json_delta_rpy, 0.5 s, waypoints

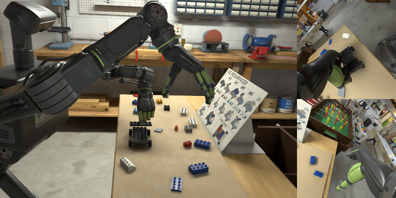R 584 -82 336, 0 0 -100, 100 0 0, 96, tips 15 -12 123, 21 106 124, 4 106 125, -13 107 122, -28 104 102. L 374 264 66, 0 1 -100, -29 96 1, 8, tips 18 -30 107, 18 -62 108, 7 -45 63, -10 -43 56, -22 -41 51. Base. Camera 640 -781 563, -21 92 -33, 97 24 5

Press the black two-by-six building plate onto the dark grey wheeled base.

{"right": {"position": {"x": -0.8, "y": 0.6, "z": 0.2}, "rotation": {"roll": 0.1, "pitch": 0.0, "yaw": 0.0}}, "left": {"position": {"x": -2.7, "y": -6.2, "z": -7.0}, "rotation": {"roll": -0.1, "pitch": 0.6, "yaw": -1.5}, "grip": 0.00, "thumb": {"thumb_x": 0.0, "thumb_y": -3.0, "thumb_z": -2.0}, "index": {"index_x": 1.0, "index_y": 5.1, "index_z": -2.8}, "middle": {"middle_x": 0.0, "middle_y": 0.0, "middle_z": 1.5}, "ring": {"ring_x": 0.0, "ring_y": 1.0, "ring_z": 1.0}, "little": {"little_x": 0.5, "little_y": 0.2, "little_z": 0.4}}, "base": {"forward": -0.6, "left": 0.5, "turn_left": 0.0}}
